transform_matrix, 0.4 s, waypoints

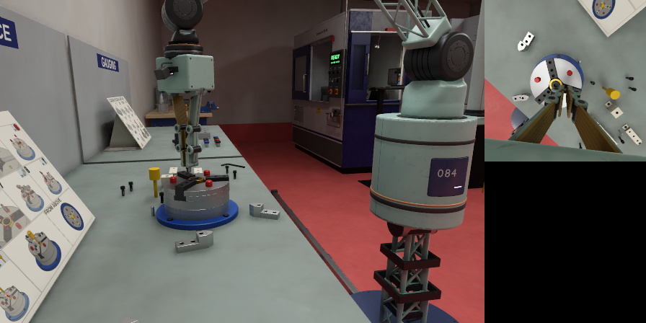R 168 -765 139, 0 0 -100, -77 -64 0, 6. Camera 977 -755 307, -96 15 -22, 15 99 -1
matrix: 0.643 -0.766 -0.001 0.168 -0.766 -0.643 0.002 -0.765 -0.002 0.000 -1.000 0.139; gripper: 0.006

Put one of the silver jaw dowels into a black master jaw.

matrix: 0.654 -0.756 -0.003 0.169 -0.756 -0.654 0.000 -0.765 -0.002 0.002 -1.000 0.129; gripper: 0.000
